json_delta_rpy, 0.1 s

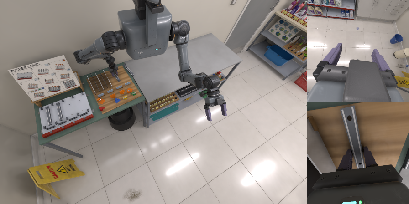R -260 -286 874, 0 0 -100, -27 96 0, 37. L 674 219 1347, 78 0 -62, 0 -100 0, 94. Base. Camera 846 -276 2075, -46 20 -87, 34 94 4

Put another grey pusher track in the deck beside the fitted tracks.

{"right": {"grip": 0.00}}
